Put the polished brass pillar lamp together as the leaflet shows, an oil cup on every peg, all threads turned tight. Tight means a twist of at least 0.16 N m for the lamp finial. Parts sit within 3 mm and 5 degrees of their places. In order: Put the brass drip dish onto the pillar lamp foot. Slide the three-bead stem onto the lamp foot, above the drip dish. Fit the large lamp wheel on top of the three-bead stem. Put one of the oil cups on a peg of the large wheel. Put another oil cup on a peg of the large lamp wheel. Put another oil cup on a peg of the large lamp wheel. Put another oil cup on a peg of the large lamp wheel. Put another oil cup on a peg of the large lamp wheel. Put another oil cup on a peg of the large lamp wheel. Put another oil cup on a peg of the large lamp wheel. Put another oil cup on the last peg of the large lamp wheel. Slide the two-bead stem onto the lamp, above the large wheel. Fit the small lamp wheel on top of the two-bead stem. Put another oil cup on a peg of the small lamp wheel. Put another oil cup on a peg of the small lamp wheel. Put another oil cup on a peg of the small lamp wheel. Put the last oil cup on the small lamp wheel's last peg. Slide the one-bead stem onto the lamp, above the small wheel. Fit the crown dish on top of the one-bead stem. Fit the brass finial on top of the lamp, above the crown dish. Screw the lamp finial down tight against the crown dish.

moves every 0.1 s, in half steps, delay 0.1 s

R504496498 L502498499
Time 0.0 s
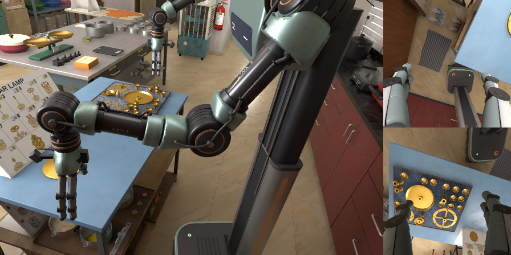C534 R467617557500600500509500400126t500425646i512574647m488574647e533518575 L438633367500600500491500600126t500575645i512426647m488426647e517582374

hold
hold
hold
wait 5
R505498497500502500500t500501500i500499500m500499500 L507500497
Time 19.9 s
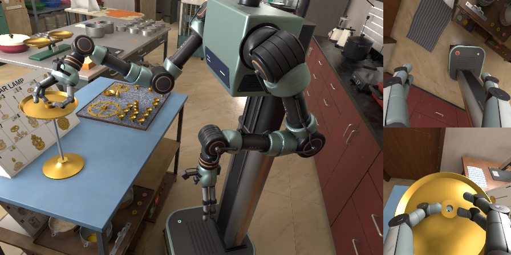C534 R390615442469567432405478522031t500483630i512538646m488523631e477608502 L524664396500600500474500596126t500575645i512426647m488426647e601611418

R498514507490500484500
R501518504
R502520501
R504524499
R504534501
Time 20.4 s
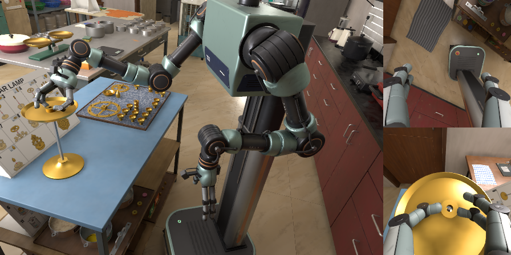C534 R390621442476565428403489523031t500483630i512538646m488523631e477609505 L524664396500600500474500596126t500575645i512426647m488426647e601611418

R502544501
R502562501
R502576501
R502582501
R502586501
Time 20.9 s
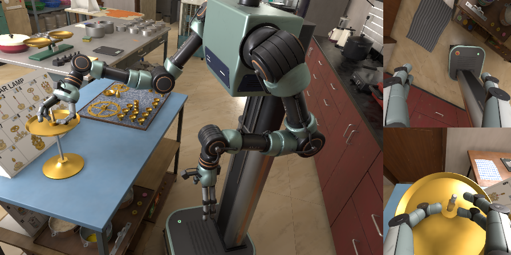C534 R390639442476565428403489522031t500483630i512538646m488523631e480611506 L524664396500600500474500596126t500575645i512426647m488426647e601611418

R502580501
R502584501
R502584501
R502580501
R502574501
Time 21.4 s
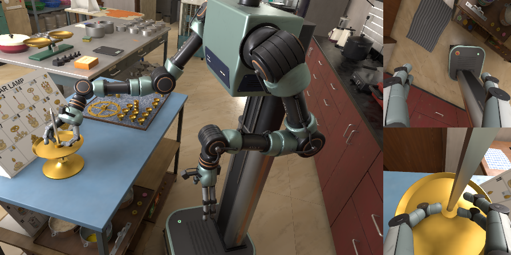C534 R390663442476565428403489522031t500483630i512538646m488523631e479610506 L524664396500600500474500596126t500575645i512426647m488426647e601611418

R502564501
R502538501
R502518501
R502504501
hold
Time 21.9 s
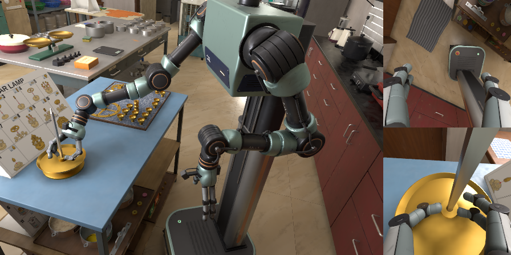C534 R389676442476565428403489523031t500483630i512538646m488523631e475607505 L524664396500600500474500596126t500575645i512426647m488426647e601611418

hold
hold
R502502500t500507496m500491497
Rt500501500m500499500
R503488505t500500499i500498498m500500501
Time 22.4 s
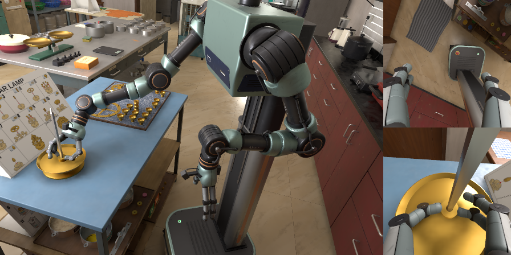C534 R389676442475565428403488523031t500482630i512538646m488523631e474607505 L524664396500600500474500596126t500575645i512426647m488426647e601611418

R506464515t500500499i500497495
R511448534i500495492
R518448564t500493500i500497491m500504499
R520454580t500491500i500498491
R519460576t500492500i500498492
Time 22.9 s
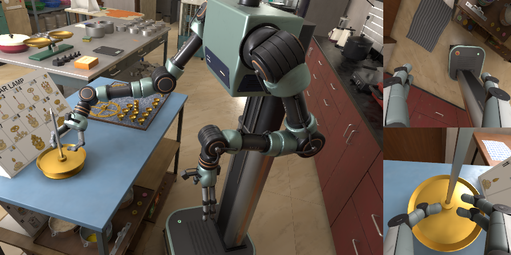C534 R392666453475566429403488523033t500479629i512532637m488525631e484614514 L524664396500600500474500596126t500575645i512426647m488426647e601611418

R514470556t500495500i500497495
R508486525i500496497
Ri500498499
hold
hold
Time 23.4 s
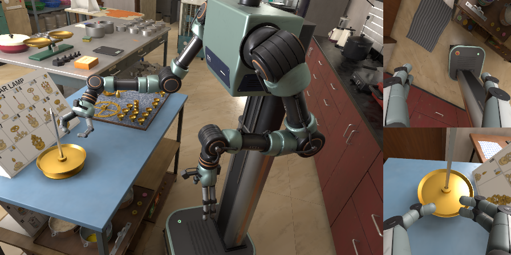C534 R394661462476566428403489523038t500472629i512528630m488528631e486616520 L524664396500600500474500596126t500575645i512426647m488426647e601611418

hold
R500498502
R499498502
hold
hold
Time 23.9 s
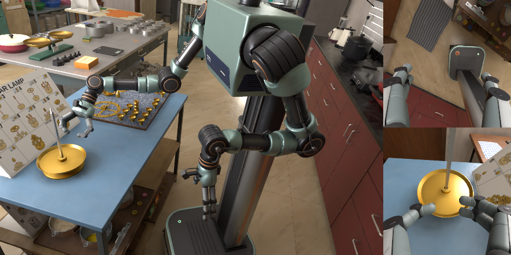C534 R394661462476565428403489523039t500472629i512528630m488528631e486616520 L524664396500600500474500596126t500575645i512426647m488426647e601611418

hold
Rt500498502i500501502m500502501
Rt500490510i500511511m500511510
Rt500475516i500528516m500528516
Rt500462514i500534514m500535514
Rt500466506i500529506m500529506
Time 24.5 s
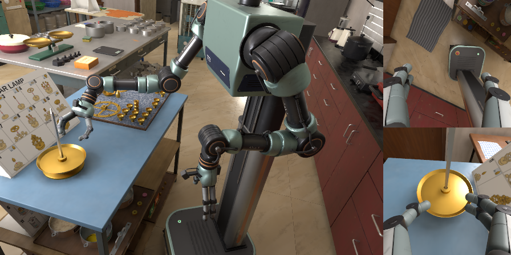C534 R394661462476565428403489523090t500447646i512554647m488555647e486616520 L524664396500600500474500596126t500575645i512426647m488426647e601611418

Rt500479500
Rt500491498i500510499m500510499
hold
Ri500503499m500503499
R511498518500496500500t500508500i500491500m500491500
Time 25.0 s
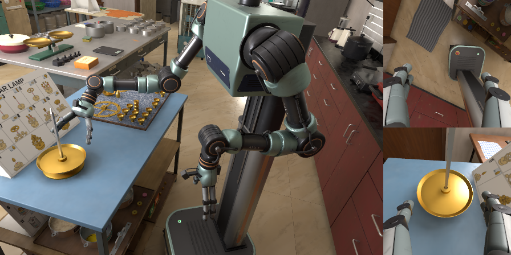C534 R394661462476565428403489523126t500425646i512574647m488574647e486616520 L524664396500600500474500596126t500575645i512426647m488426647e601611418

R525496551502490501500t500512500i500488500m500488500
R539492583502484501500t500512500i500489500m500489500
R549490605502480501500t500508499i500490499m500490499
R555492614503478503500t500506499i500490499m500490499
R556492618503476503500t500505500i500490500m500489500
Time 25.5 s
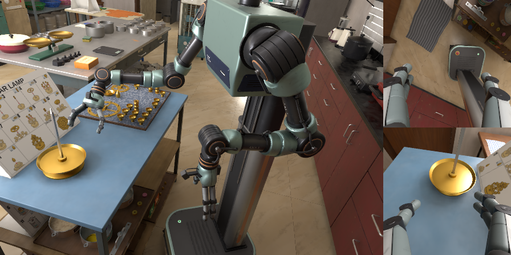C534 R405660485485567427401486508097t500441645i512556647m488556647e492616540 L524664396500600500474500596126t500575645i512426647m488426647e601611418

R556492616500476502500t500506500i500488500m500488500
R555492614500476502500t500507500i500488500m500488500
R556492616502476501500t500508500i500489500m500488500
R555492612502476501500t500509500i500488500m500488500
R555492614503476503500t500509500i500488500m500488500
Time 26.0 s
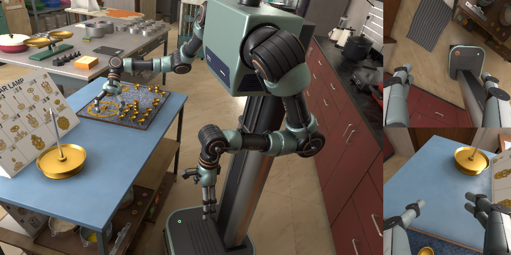C534 R422658520502569427403484483066t500453646i512537647m488536647e498606566 L524664396500600500474500596126t500575645i512426647m488426647e601611418

R555492614503476503500t500509500i500489500m500490500
R555492614503476503500t500509500i500495500m500495500
R555490614500478502500t500512500i500496500m500496500
R553492606500478502500t500504500i500499500m500499500
R550494601503478503500t500505499i500493499m500493499
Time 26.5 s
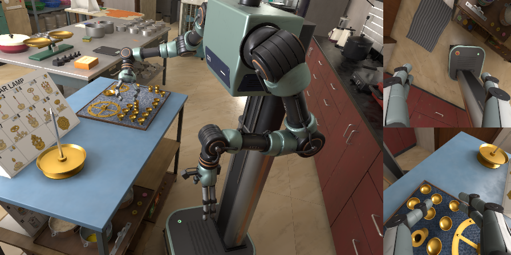C534 R435656549513570430409481464046t500466646i512529647m488529647e502591582 L524664396500600500474500596126t500575645i512426647m488426647e601611418

R538508577502484501500t500503500i500499500m500499500
R523530544500490500500t500506499i500496499m500496499
R510534514t500512498i500493498m500493498
R504518501t500501500i500501500m500501500
Rt500499501i500504501m500504501
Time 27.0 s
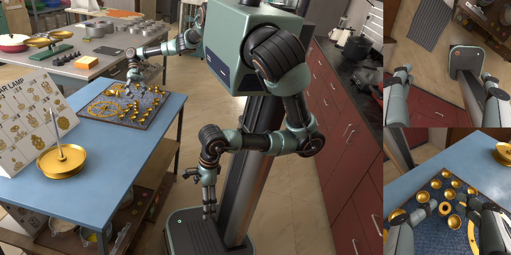C534 R441662561519570431412481457031t500475644i512522645m488522645e501591581 L524664396500600500474500596126t500575645i512426647m488426647e601611418

hold
hold
hold
Rm500501500
R501498496
R501498496
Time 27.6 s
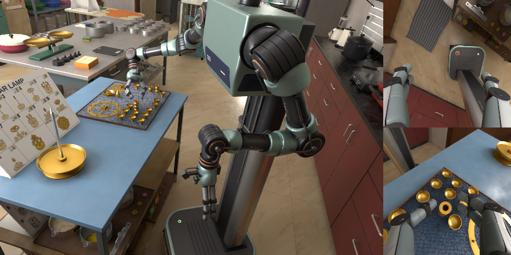C534 R441662560519570431412481456039t500471645i512527647m488528647e501591581 L524664396500600500474500596126t500575645i512426647m488426647e601611418

hold
hold
R502510501500500502500
R505522505
R505524503
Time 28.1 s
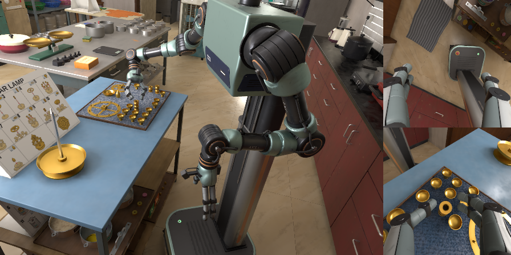C534 R441664561518571431412480456039t500471645i512527647m488528647e501593580 L524664396500600500474500596126t500575645i512426647m488426647e601611418

R502522500502500500500
R502520500
R502516500
R502510500
hold
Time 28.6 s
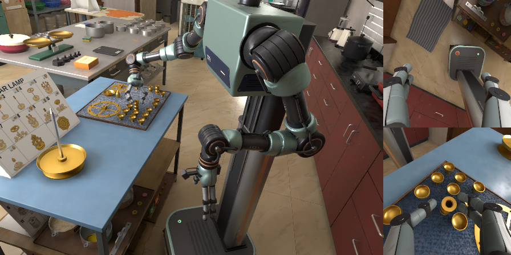C534 R441670561518571432412481456039t500471645i512527647m488528647e499596577 L524664396500600500474500596126t500575645i512426647m488426647e601611418

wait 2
Rt500511500m500492502
Rm500484495
Rt500509500m500484495
Rm500484494
Rt500505499m500484493
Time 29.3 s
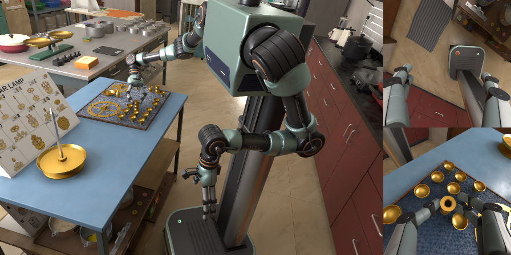C534 R441670561518571432412481456026t500479646i512527647m488517644e499596577 L524664396500600500474500596126t500575645i512426647m488426647e601611418

Rt500509498
R501498498t500513497m500485493
Rt500517495m500485493
Rt500520493
Rt500521491
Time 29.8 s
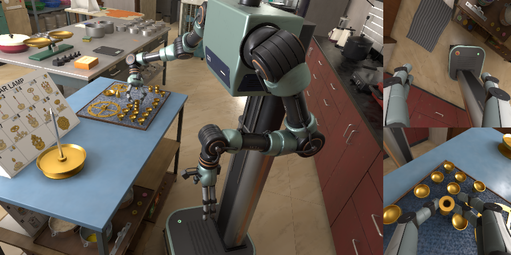C534 R441670561518571432412481456024t500480647i512527647m488516644e499596577 L524664396500600500474500596126t500575645i512426647m488426647e601611418

hold
hold
hold
hold
hold
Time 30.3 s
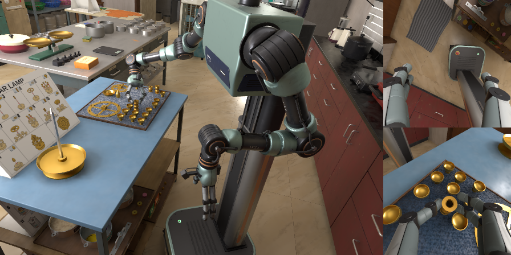C534 R441670561518571432412481456022t500484645i512527647m488520645e499596577 L524664396500600500474500596126t500575645i512426647m488426647e601611418

R504494499
hold
R502496500
hold
hold
R500466498
